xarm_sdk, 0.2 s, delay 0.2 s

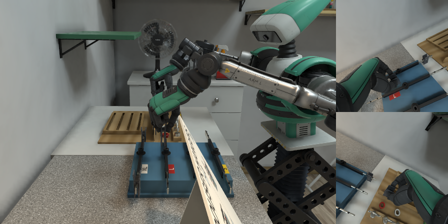R 536 76 152, 0 26 -97, 100 0 0, 2, tips 15 34 124, 17 58 125, 7 45 63, -10 42 56, -22 42 51. L 533 351 152, 1 -26 -97, -100 0 -1, 2, tips 16 -34 124, 16 -57 125, 7 -45 63, -10 -42 56, -22 -42 51. Base. Camera 552 1062 421, -4 -95 -30, -100 4 2
right.set_servo_cartesian([535.6, 75.6, 152.3, 180.0, -15.1, 89.7])
right.set_gripper_position(15)
right.move_thumb(15.4, 34.4, 124.0)
right.move_index(16.6, 57.5, 125.4)
right.move_middle(6.8, 44.6, 62.6)
right.move_ring(-10.2, 42.2, 56.0)
right.move_little(-21.7, 41.6, 50.7)
left.set_servo_cartesian([533.4, 350.8, 151.5, -179.7, -15.2, -90.1])
left.set_gripper_position(18)
left.move_thumb(15.7, -34.1, 124.3)
left.move_index(16.0, -57.1, 125.4)
left.move_middle(6.8, -45.0, 62.7)
left.move_ring(-10.4, -42.1, 55.9)
left.move_little(-22.2, -42.0, 50.8)
base.move(0.0, 0.0, 0.0)

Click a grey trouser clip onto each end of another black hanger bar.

right.set_servo_cartesian([525.2, 157.7, 136.2, 179.9, -15.0, 89.8])
right.set_gripper_position(0)
right.move_thumb(16.9, 44.5, 120.9)
right.move_index(17.6, 47.4, 121.1)
right.move_ring(-10.4, 42.5, 56.0)
right.move_little(-21.0, 40.8, 51.3)
left.set_servo_cartesian([525.6, 447.1, 135.2, -179.7, -15.1, -90.1])
left.set_gripper_position(0)
left.move_thumb(17.0, -46.0, 120.2)
left.move_index(18.2, -46.2, 121.4)
left.move_middle(6.7, -45.0, 62.5)
left.move_ring(-10.6, -42.3, 55.8)
left.move_little(-21.8, -42.0, 50.6)
base.move(-0.1, 0.0, 0.0)
